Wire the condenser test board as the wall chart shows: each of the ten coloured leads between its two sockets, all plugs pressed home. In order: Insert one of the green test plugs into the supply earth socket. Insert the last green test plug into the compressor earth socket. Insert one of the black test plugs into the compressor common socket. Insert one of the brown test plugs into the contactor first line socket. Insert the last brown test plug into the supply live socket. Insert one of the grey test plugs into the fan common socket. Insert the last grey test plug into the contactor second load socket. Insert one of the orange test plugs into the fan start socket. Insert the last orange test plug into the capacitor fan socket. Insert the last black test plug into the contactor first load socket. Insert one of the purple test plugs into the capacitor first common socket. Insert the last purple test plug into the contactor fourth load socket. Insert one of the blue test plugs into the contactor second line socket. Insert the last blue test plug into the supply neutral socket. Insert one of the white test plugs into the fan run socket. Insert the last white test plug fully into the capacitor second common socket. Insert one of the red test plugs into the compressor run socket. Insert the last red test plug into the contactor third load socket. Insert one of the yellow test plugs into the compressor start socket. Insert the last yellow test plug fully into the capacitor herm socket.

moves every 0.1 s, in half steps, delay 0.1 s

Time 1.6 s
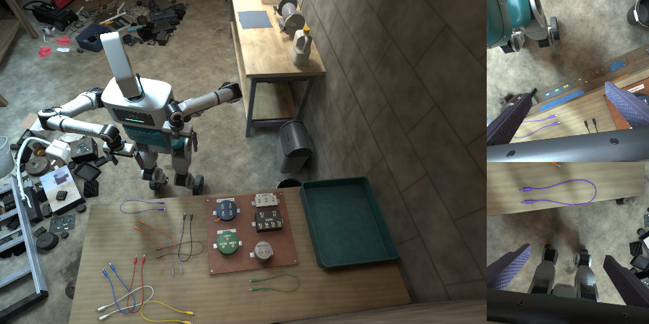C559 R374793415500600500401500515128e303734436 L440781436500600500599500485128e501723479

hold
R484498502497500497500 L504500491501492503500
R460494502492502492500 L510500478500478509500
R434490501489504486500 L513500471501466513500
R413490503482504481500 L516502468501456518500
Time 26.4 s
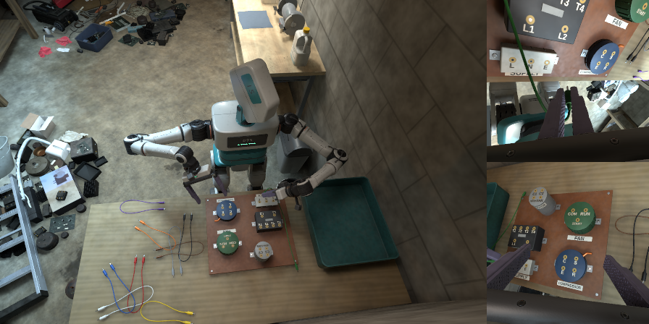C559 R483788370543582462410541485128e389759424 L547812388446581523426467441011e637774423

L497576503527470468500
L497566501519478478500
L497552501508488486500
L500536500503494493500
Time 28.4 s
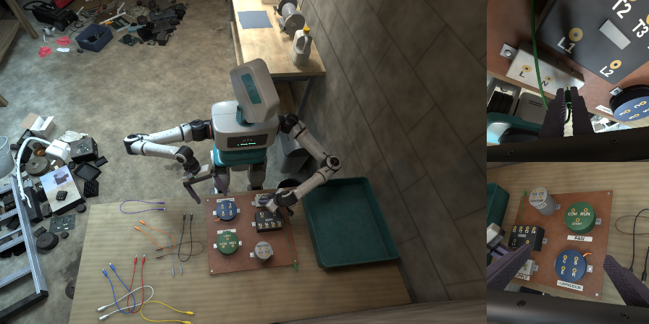C559 R483788370543582462410541485128e389759424 L546838390460586531438500421011e630779417

L503516499
L503516497
L505516498
L505520498
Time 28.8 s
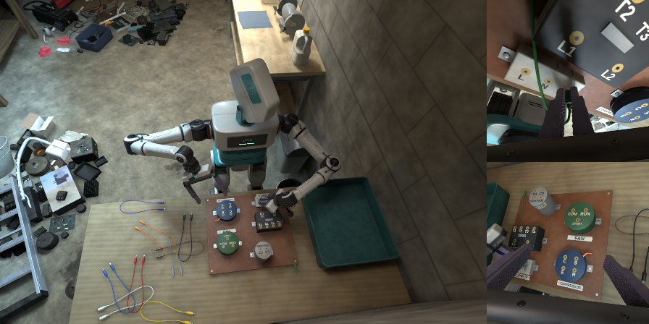C559 R483788371543582462410541485128e389759424 L546839390459586532438500421011e630780417

L506524496
L506526496
L506524496
L509530495
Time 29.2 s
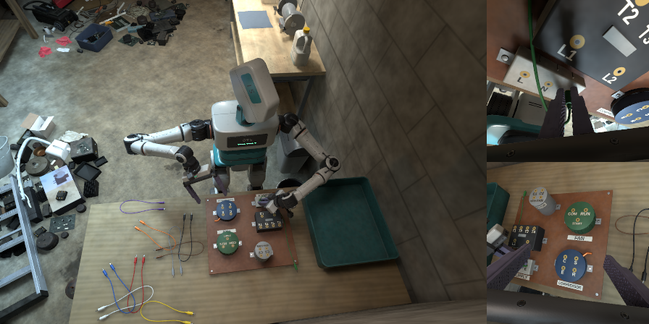C559 R483788371543582462410541485128e389759424 L546841390459585532438500421011e630781418

L509534495
L501502498499500497500
hold
hold
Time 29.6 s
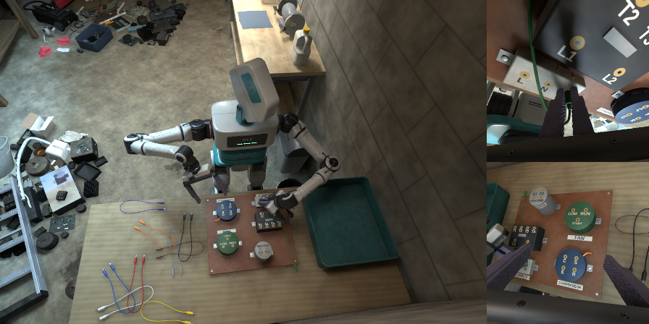C559 R483788370543582462410541485128e389759424 L546841390459585533438500421011e630781417

hold
hold
hold
L503502497497498497510
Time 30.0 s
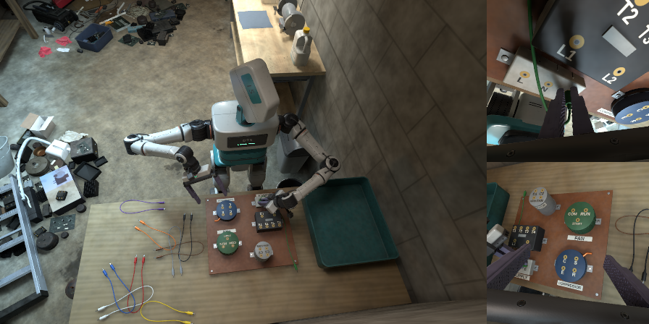C559 R483788370543582462410541485128e389759424 L546841390459585532438500422011e630781417

L503502497497498497509
hold
hold
L505494498
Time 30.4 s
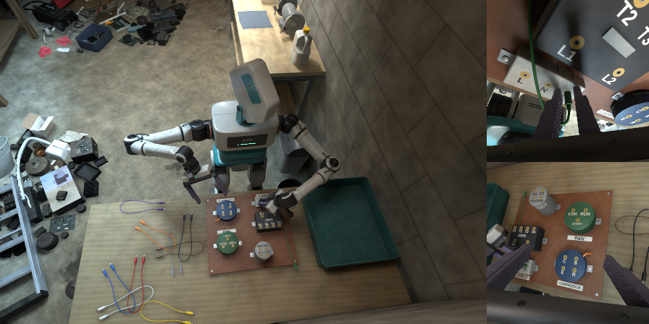C559 R483788370543582462410541485128e389759424 L546841389460586531439500421021e630781417

L515472491
L523446482
L534424473
L541416466498500499500
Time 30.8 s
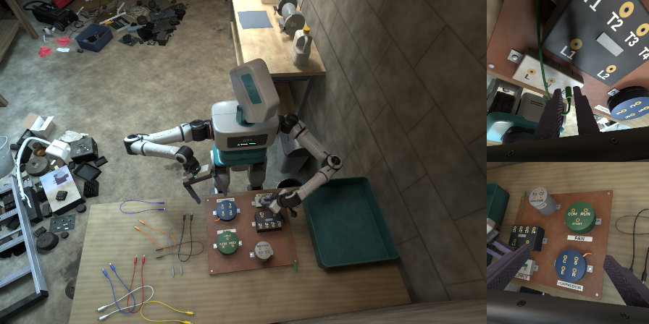C559 R483788370543582462410541485128e389759424 L550832386460586531439500421020e631778418

L545426454494500495500
L544446445486500487500
L537476442478502481500
L532500442472502479500
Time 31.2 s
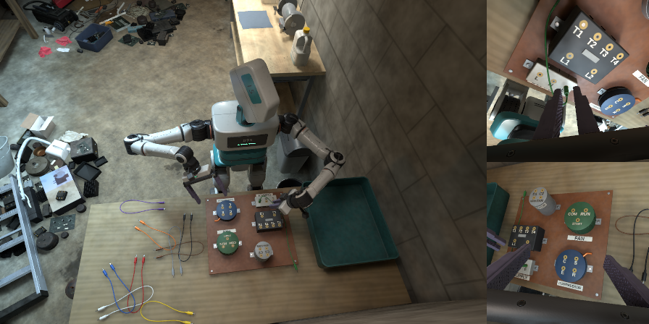C559 R483788370543582462410541485128e389759424 L561818374468592521438496421020e631767416

L530508443470502478500
L528510442469504475500
L527512444469506475500
L527512444469506477500
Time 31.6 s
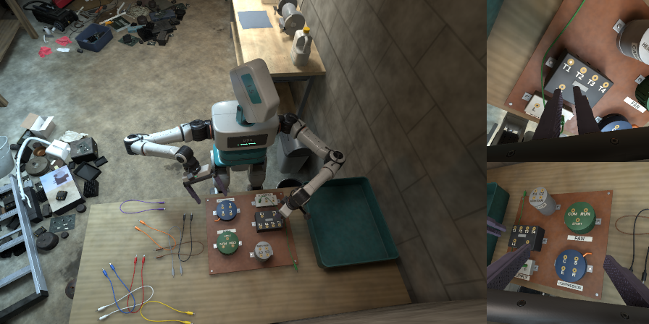C559 R483788370543582462410541485128e389759424 L567820363483598503435491424020e629764415

L527514444469508477500
L528514442469510477500
L528514442469510477500
L527516444470512478500
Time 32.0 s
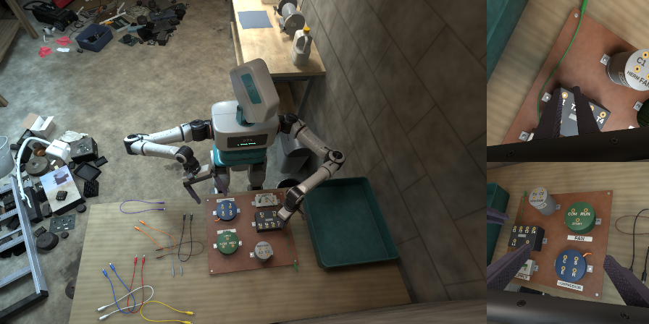C559 R483788370543582462410541485128e389759424 L573823350500598480428486432020e628763414

L527518444470514478500e500498500
L528520442469514475500
L528518442469516475500
L525522443471518476500
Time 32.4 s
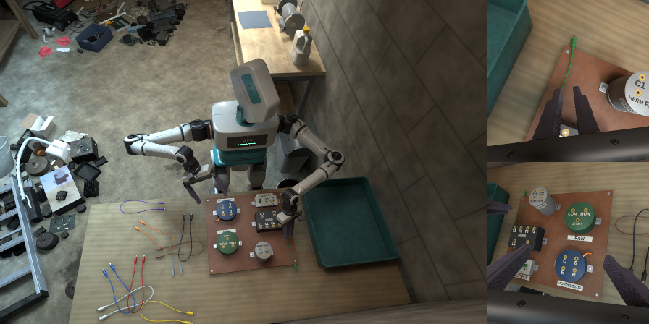C559 R483788370543582462410541485128e389759424 L579827337514589457419485443020e628763414

L528524442472520474500
L528526442472520474500
L528528442472522474500
L526530446474522475500
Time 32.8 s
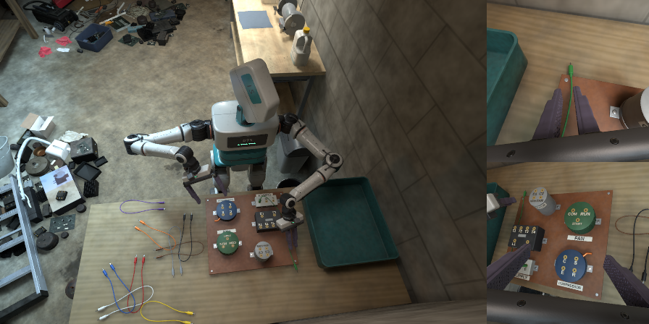C559 R483788370543582462410541485128e389759424 L586833323522573435408493462020e628769414

L523534453479518479500
L518532464485514485500e496518498
L510518483492508492500
hold
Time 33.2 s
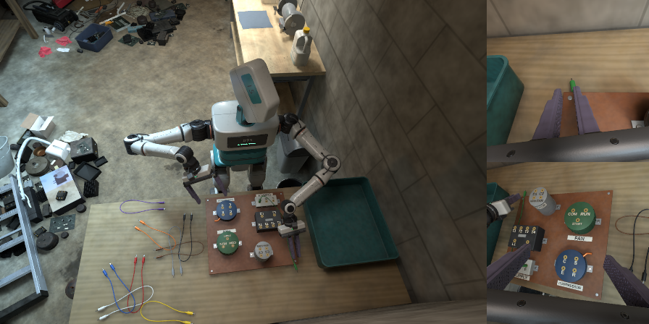C559 R483788370543582462410541485128e389759424 L590839315523562425404501472020e627773414

hold
hold
L501506483502504501506
L502514466505508504500
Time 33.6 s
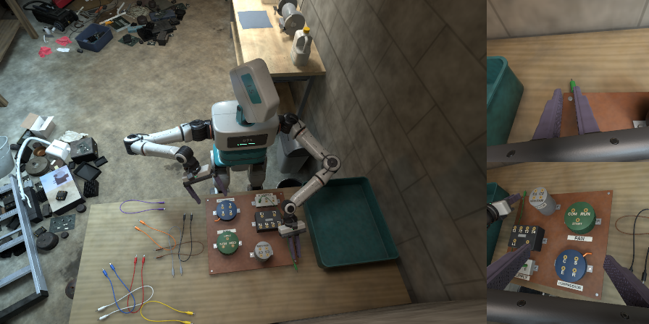C559 R483788370543582462410541485128e389759424 L590839315522562425404501473020e627773414

L502524457508514508500
L503532453509520509500
L501532463508516508500
L501528478504510506500
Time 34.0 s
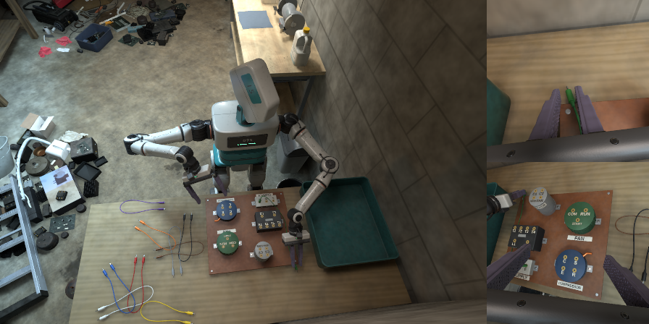C559 R483788370543582462410541485128e389759424 L591845305510567427401497484026e625774412

L500522491
L501514498
hold
hold
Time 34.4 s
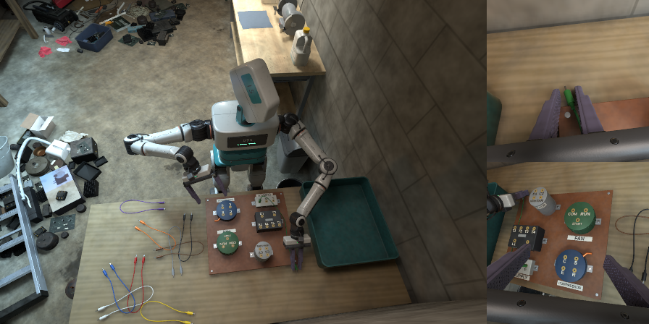C559 R483788370543582462410541485128e389759424 L590849303507568427401495487026e624776411

L500500500
hold
L500500500500500500474
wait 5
L500496500
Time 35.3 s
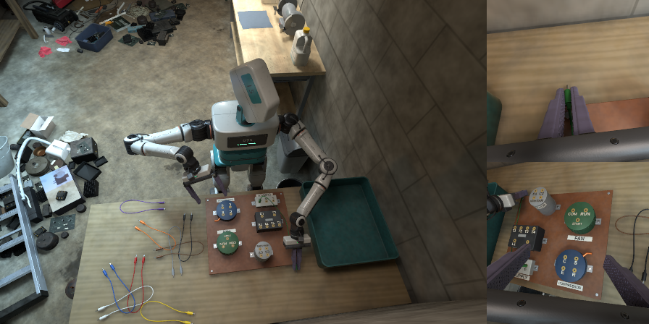C559 R483788370543582462410541485128e389759424 L590849303507568427401495487011e624776412

L500474500502500501500
L498446499506500501500e502462496
L494422504514498502500e497438492
L489408510522496505500
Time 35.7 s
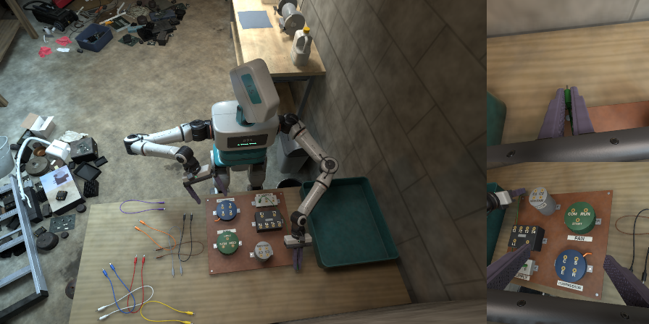C559 R483788370543582462410541485128e389759424 L590843303506569428401495486011e625772411

L478404519528496506500
L465412528530496507500
L447428544530496507500
L432446559532496508500
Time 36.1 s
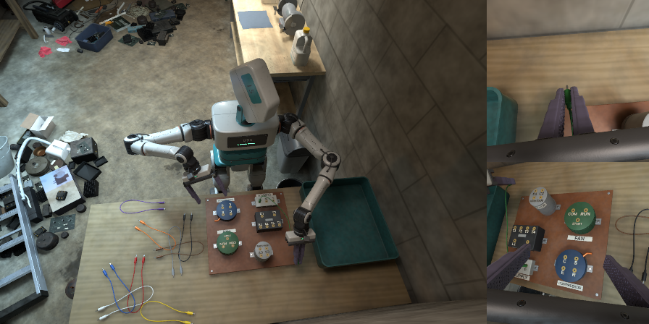C559 R483788370543582462410541485128e389759424 L586823307505582443402494482011e621759410

L424466567532496508500
L420482572532496508500
L416494574532496506500
L416498574532496506500
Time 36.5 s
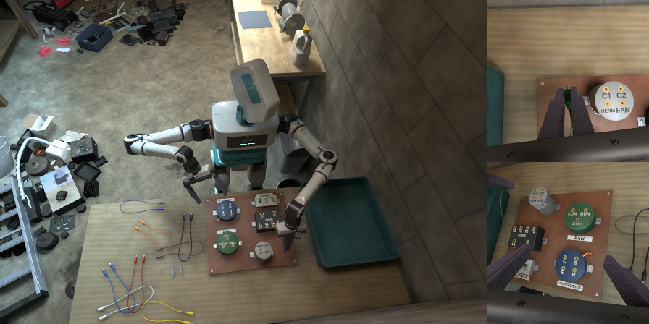C559 R483788370543582462410541485128e389759424 L569814322501593463403492478011e614752406

L416500574532494508500
L416502574533494508500
L416502574533496508500
L415502574532496508500
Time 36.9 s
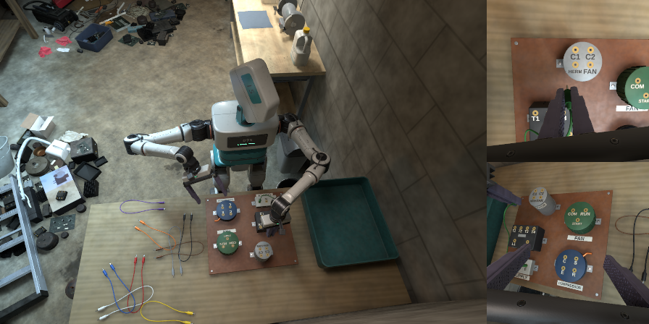C559 R483788370543582462410541485128e389759424 L551814338497599487404493473011e604751402

L414502575532496508500
L416502576532496508500
L416504574532496508500
L416508574532496508500
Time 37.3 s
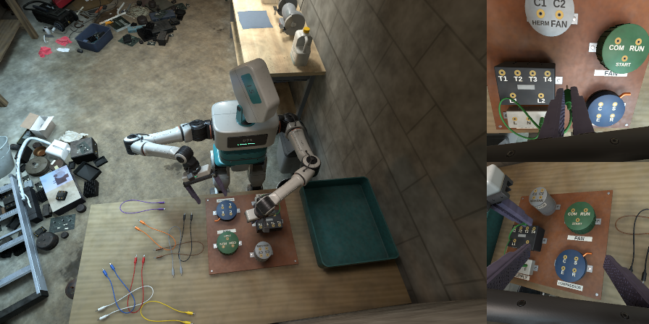C559 R483788370543582462410541485128e389759424 L531814355491599511405495468011e592753399

L419516573532496508500
L421526570532496508500
L431540561530496507500
L443550549524496506500
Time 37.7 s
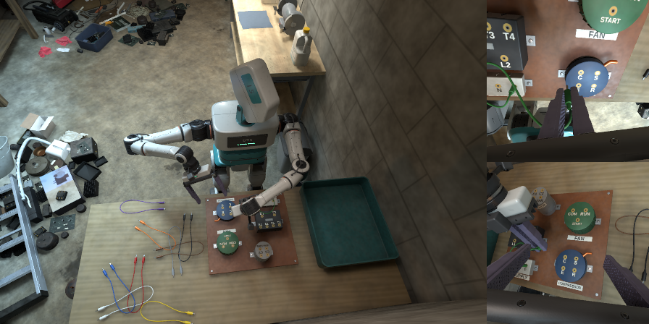C559 R483788370543582462410541485128e389759424 L511819373484591537407499464011e578762396

L464550532515496505500
L482546516509498504500
L493534506
L497522501
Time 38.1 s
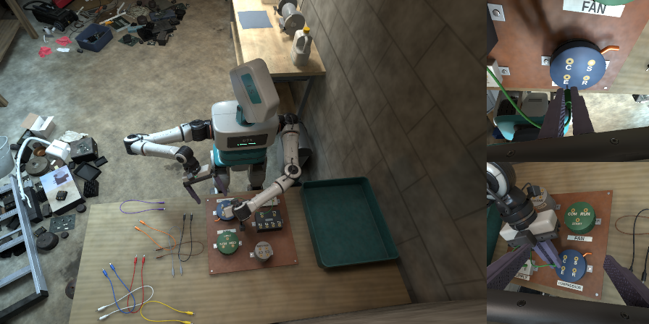C559 R483788370543582462410541485128e389759424 L504829379481586547407500462011e575769396

L500510500
hold
hold
L501500498
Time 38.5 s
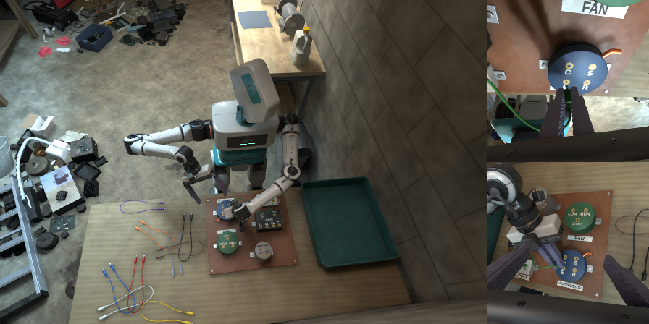C559 R483788370543582462410541485128e389759424 L504831379481586547407500462011e575770396

L502504501501498498500
L503508503
L502510501
L501510498
L500510500
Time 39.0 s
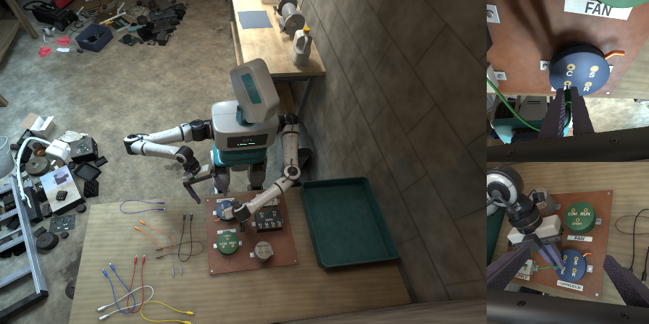C559 R483788370543582462410541485128e389759424 L504833380481586547408501461011e575771396

L500510500
L500510500
L500512500
L500512500
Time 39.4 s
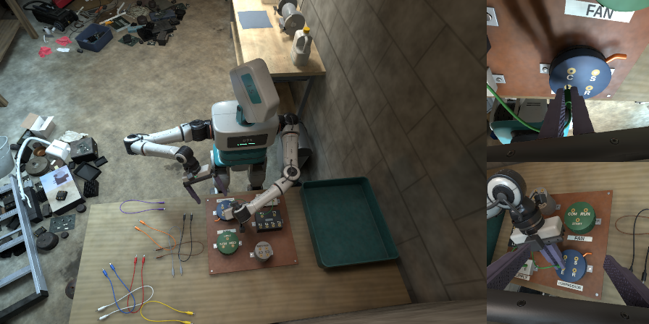C559 R483788370543582462410541485128e389759424 L504835379481586547408501461011e575772396

L501516498
L501520498
L502526496
L502530496
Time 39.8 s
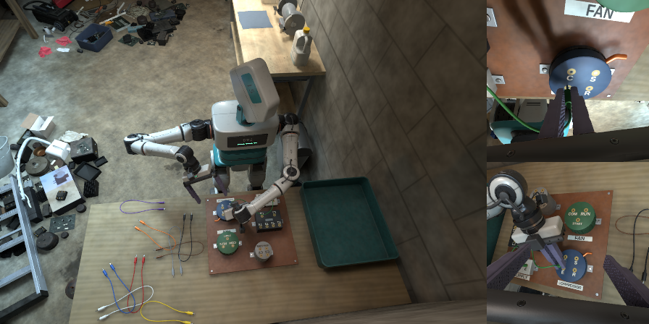C559 R483788371543582462410541485128e389759424 L504835379480586548408500462011e574772396

L500502500498500499500
hold
hold
hold
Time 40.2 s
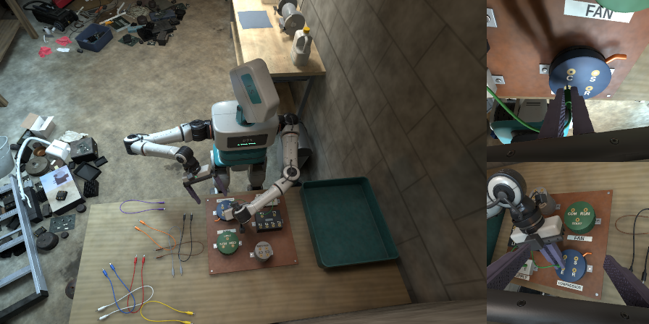C559 R483788370543582462410541485128e389759424 L504835379480586548408500462011e575772396

hold
hold
L499496502499500497500
L499488502
hold
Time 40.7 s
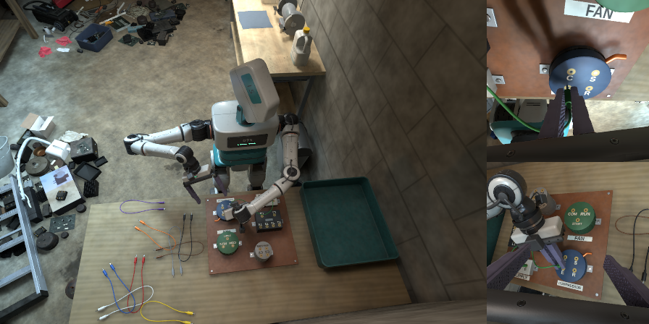C559 R483788370543582462410541485128e389759424 L504835379481586547408500462011e575772396

L500496500
hold
hold
L498500504502500501500
L497502507506502505500
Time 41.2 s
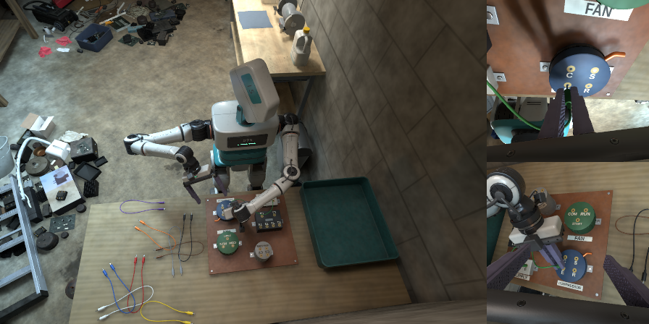C559 R483788370543582462410541485128e389759424 L504833380481586547408501462011e575771396

L496504509508502506500
L497504507
L499506502
L500508500
